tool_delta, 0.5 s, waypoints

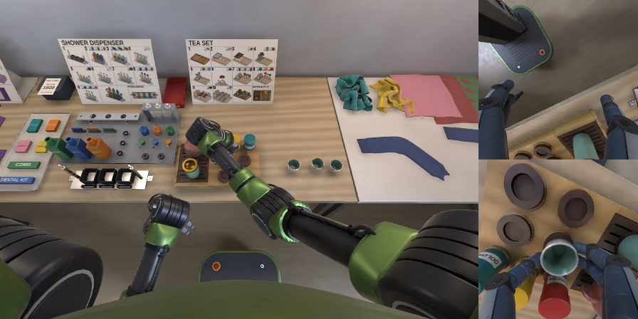R -61 811 444, 0 100 0, -88 0 -47, 42, tips 0 -29 144, 12 30 146, -12 31 147. L -229 777 185, 0 100 0, -82 1 57, 126, tips 0 75 145, 12 -74 146, -12 -74 146. Base. Head 0 62. Camera 1694, 0 88 47, 100 0 0

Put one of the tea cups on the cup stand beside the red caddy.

R500500504500500500485t500521494i500480495m500479494 L500500500t500501500i500500500m500500500 B500500500 E500500
